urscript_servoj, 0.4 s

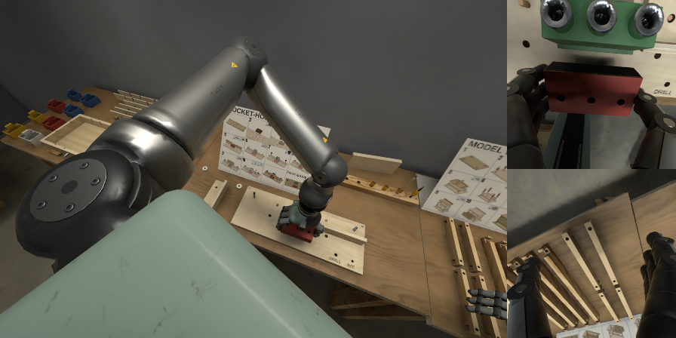R joints 101 59 -125 91 -65 5 31, 519 -433 121, 0 0 -100, 0 100 0, 126, tips 0 -75 145, 23 74 147, 0 74 147, -23 74 147. L joints 95 22 -123 118 -60 -9 -67, 390 96 91, 0 0 -100, 35 -94 0, 98, tips 0 59 146, 23 -57 147, 0 -57 147, -23 -57 147. Torso joints 855. Base. Head 42 53. Camera 111 48 733, 45 41 -80, 67 -75 0
servoj([1.7613, 1.0293, -2.1731, 1.5807, -1.1278, 0.0908, 0.5407]) # right
rq_move(0) # right
set_thumb([0.000, -0.075, 0.145]) # right
set_index([0.023, 0.074, 0.147]) # right
set_middle([0.000, 0.074, 0.147]) # right
set_ring([-0.023, 0.074, 0.147]) # right
servoj([1.6651, 0.3821, -2.1387, 2.0681, -1.0553, -0.1653, -1.1683]) # left
rq_move(56) # left
set_thumb([0.000, 0.059, 0.146]) # left
set_index([0.023, -0.057, 0.147]) # left
set_middle([0.000, -0.057, 0.147]) # left
set_ring([-0.023, -0.057, 0.147]) # left
set_torso([0.855])
set_base([0.000, 0.000, 0.0000])
set_head([0.7281, 0.9182])

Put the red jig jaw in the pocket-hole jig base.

servoj([1.6445, 0.3775, -2.1488, 2.0502, -1.0439, -0.1816, -1.1813]) # left
rq_move(86) # left
set_thumb([0.000, 0.036, 0.146]) # left
set_index([0.023, -0.044, 0.148]) # left
set_middle([0.000, -0.043, 0.148]) # left
set_ring([-0.023, -0.045, 0.148]) # left
set_base([0.000, 0.000, 0.0004])
set_head([0.7265, 0.9183])
